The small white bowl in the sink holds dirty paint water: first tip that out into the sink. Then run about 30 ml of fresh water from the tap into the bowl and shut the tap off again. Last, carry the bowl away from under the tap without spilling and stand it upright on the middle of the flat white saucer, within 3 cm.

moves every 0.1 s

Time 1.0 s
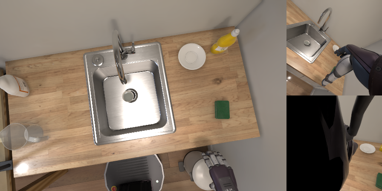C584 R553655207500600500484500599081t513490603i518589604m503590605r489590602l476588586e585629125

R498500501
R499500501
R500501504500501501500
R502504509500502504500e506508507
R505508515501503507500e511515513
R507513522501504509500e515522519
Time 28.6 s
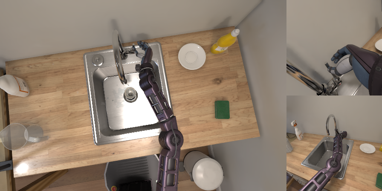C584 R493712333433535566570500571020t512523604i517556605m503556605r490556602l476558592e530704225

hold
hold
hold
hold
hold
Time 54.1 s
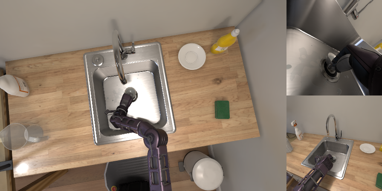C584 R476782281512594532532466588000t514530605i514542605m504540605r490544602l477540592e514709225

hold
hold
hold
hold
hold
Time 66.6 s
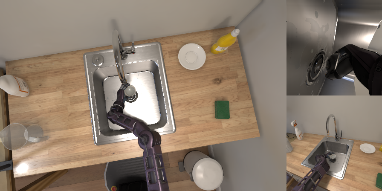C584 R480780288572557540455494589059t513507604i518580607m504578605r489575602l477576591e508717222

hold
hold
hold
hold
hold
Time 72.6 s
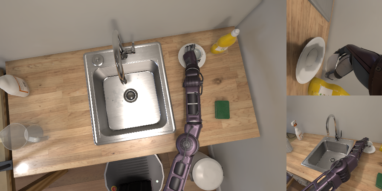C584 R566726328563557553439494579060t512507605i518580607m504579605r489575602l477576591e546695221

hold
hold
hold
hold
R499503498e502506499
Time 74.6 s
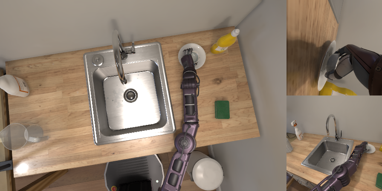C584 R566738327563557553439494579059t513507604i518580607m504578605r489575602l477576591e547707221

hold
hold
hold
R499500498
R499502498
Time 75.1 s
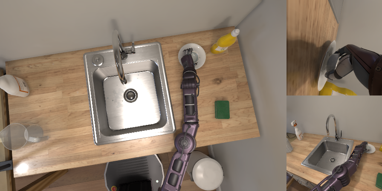C584 R566738327563557553439494579059t513507604i518580607m504578605r489575602l477576591e547707221

R499503498500500499500
R499503498
R498503498
R499503498
Rt500507500i500500499m500493500
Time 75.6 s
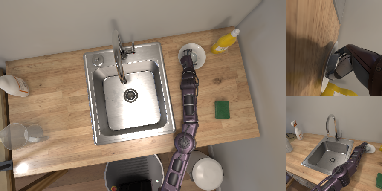C584 R565741327563557553439495579059t513507604i518580607m504578605r489575602l477576591e547708221

Rt500502500i500500499m500498500
Rt500499500i500501500m500501500r500501500l500501500
Rt500497500i500503500m500503500r500504500l500503499
Rt500495500m500505500r500506500l500505498
Rt499487500i500504499m500506500r500508500l500507497
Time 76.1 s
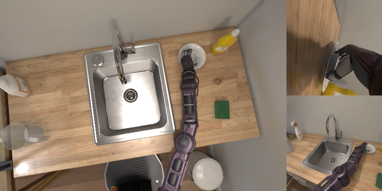C584 R566741327563557553439495579065t513505604i518582606m504582605r489578602l477579590e547708221

Rt499486499i500506498m500503500
Rt500488498m500499500
R499500499t502493498i500503499m500498500
Ri500499500m500499500
Rt503497500i500497500
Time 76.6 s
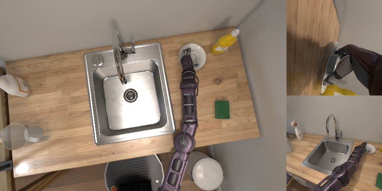C584 R565741328563557553439495579081t510491603i518586605m504584605r489584602l477584588e546708221

Rt504499500i500499500
Ri500503499
Rt505500501
Rt505501501
hold
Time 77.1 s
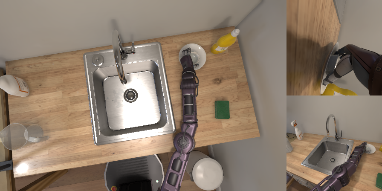C584 R565741327563557553439495579079t511492604i517582606m504584605r489584602l477584588e546708221

Rt505502501
Rt505502501
Rt505503501
hold
Rt505503500
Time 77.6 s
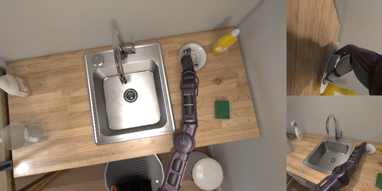C584 R565741327563557553439495579077t512493604i517583606m504584605r489584602l477584588e546708221

R499500499t502502500i500502499
Rt501505501m500499500
Rt501500500i500503499m500500499
Ri500502499m500500499
Ri500502499m500501500
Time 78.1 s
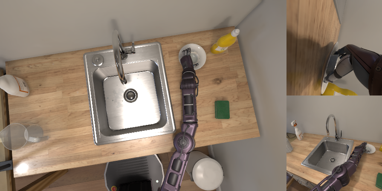C584 R565741327563557553439495579073t511496605i517582606m504583605r489584602l477584588e546708221

hold
Rt503498500i500502499
Ri500502499
Rt504498500i500502499
Ri500502499
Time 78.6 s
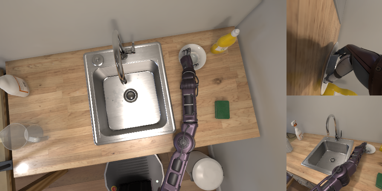C584 R565741327563557553439495579074t511495604i517579607m504584605r489584602l477584588e546708221

Ri500502499
Rt503500500i501506498
Rt502505501m500498500
Rt502510502i500504499m500497500
Rt501499500i500507498m500499500
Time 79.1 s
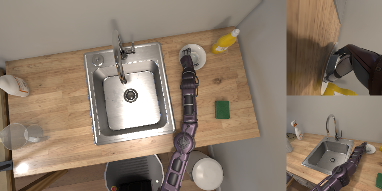C584 R565741327563557553439495579072t512497605i518580607m504583605r489584602l477584588e546708221

Rt501496499i500504498m500501500
Rt501493499
Rt502495499i500504499
Rt502496499i500503499
Ri500504499
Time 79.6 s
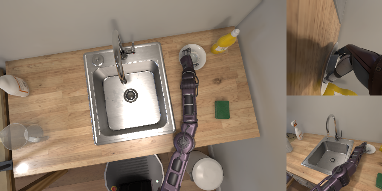C584 R565741327563557553439495579076t511495605i517584606m504583605r489584602l477584588e546708221

Rt503497499
Ri500500499
Ri500498500
Rt504498500
Rt504499500
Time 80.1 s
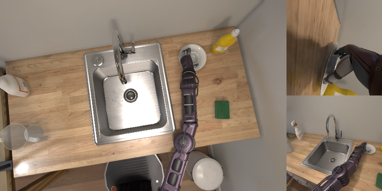C584 R565741327563557553439495579077t511494604i517584605m504583605r489584602l477584588e546708221

hold
hold
Rt504500500
hold
Rt504500501
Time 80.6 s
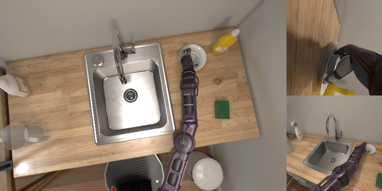C584 R565741327563557553439495579077t512494604i517584605m504583605r489584602l477584588e546708221

Rt504501501
Rt505501501
hold
hold
hold
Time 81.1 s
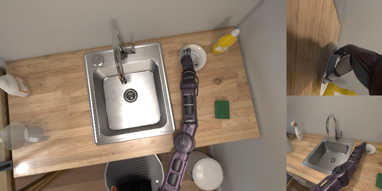C584 R565741327563557553439495579077t512494605i517584605m504583605r489584602l477584588e546708221

hold
hold
Rt505501500
hold
Rt505501499
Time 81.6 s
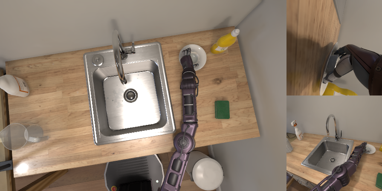C584 R565741327563557553439495579076t513494605i517584605m504583605r489584602l477584588e546708221

R499499499t504501499
R499499498t504497499i500504499m500505500r500505500l499503498
R499498498t504494499i500506499m500506500l499504498
R498496498r500505500
R498495498t503493499
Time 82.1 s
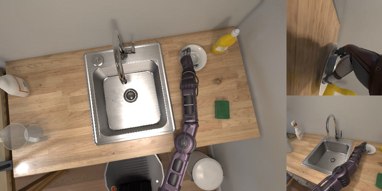C584 R565740327563557553439495579081t515492603i517589604m503589605r489589602l476586587e547707221

R497494498t502495499
R497494498t499498499
R496492497t497501500
R496489497t497502501
R495486496t499502501
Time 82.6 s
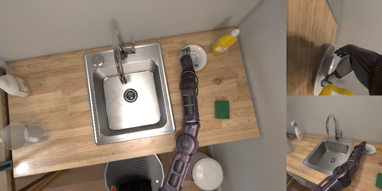C584 R564737327563557553439495579081t514488603i517590604m503589605r489590602l476588586e549705220

R494484495t499501500
R493481493
R492478491t499500500
R492478489
R491477484
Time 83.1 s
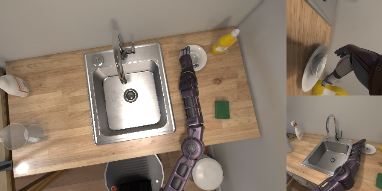C584 R561729324563557553439495579081t513489603i517590604m503589605r489590602l476588586e553698217

R491477479
R491476473e524478480
R490476469
R489477464
R489479462
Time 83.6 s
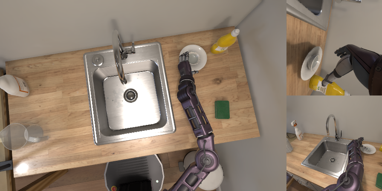C584 R558719313563557553439495579081t513489603i517590604m503589605r489590602l476588586e565688207

R491483464
R492486469
R494490476
R496493483
R497496490
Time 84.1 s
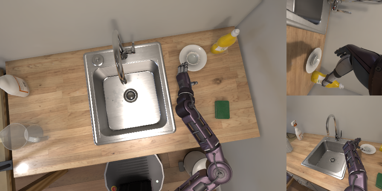C584 R554712299563557553439495579081t513489603i517590604m503589605r489590602l476588586e573686198

R498498496
hold
hold
hold
hold
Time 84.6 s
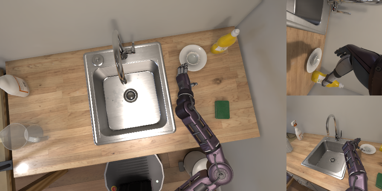C584 R554711297563557553439495579081t513489603i517590604m503589605r489590602l476588586e574686198

R499500499
R499500500
hold
hold
hold
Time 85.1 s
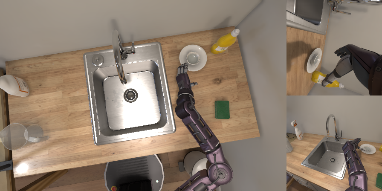C584 R554712297563557553439495579081t513489603i517590604m503589605r489590602l476588586e574686198

hold
hold
hold
hold
hold
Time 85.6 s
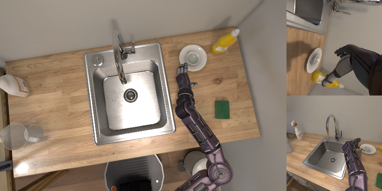C584 R554712297563557553439495579081t513489603i517590604m503589605r489590602l476588586e574686198

hold
hold
hold
hold
hold
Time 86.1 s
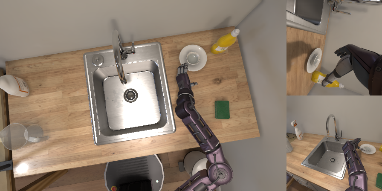C584 R554712297563557553439495579081t513489603i517590604m503589605r489590602l476588586e574686198

hold
hold
hold
hold
hold
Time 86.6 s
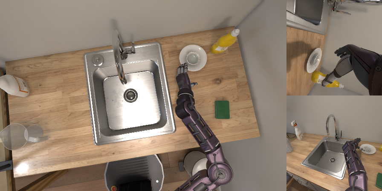C584 R554712297563557553439495579081t513489603i517590604m503589605r489590602l476588586e574686198

done
